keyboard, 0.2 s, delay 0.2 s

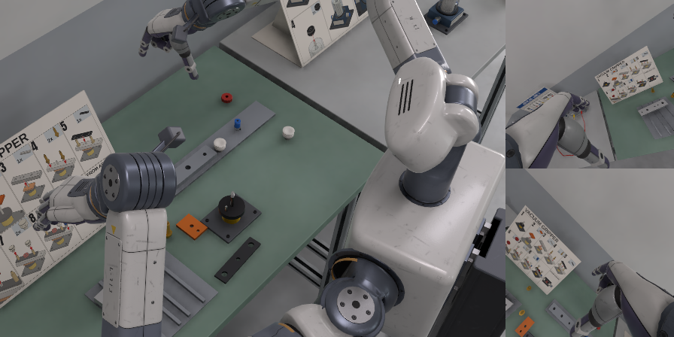R -105 985 1087, 0 100 0, -87 0 49, 72, tips 15 -12 123, 15 105 124, 6 44 74, -10 40 67, -21 39 60. L -177 887 619, 0 100 0, 87 0 -49, 96, tips 15 12 123, 21 -106 124, 4 -106 125, -13 -107 122, -28 -104 102. Base. Camera 1435, 5 76 64, 100 -6 0

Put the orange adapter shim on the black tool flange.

R> d4 f32 s6 e6 x20 thumb 0 10 1 index 0 -13 -2
